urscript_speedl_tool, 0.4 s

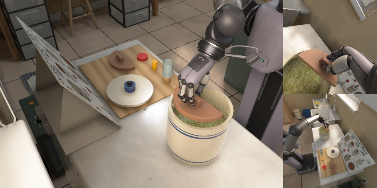R 120 472 487, 0 100 0, -80 0 -60, 9, tips 12 24 105, 20 46 106, 4 46 105, -9 37 46. Base. Camera 684, -1 68 73, 100 2 0

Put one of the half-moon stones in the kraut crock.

speedl(in_tool([0.001, 0.002, 0.036, 0.00, 0.00, 0.10]), a=5)
rq_move(255)
set_thumb([0.000, 0.000, 0.000])
set_index([0.000, 0.000, 0.000])
set_middle([0.000, 0.000, 0.000])
set_ring([0.000, 0.000, 0.000])
set_base([0.000, 0.000, 0.000])
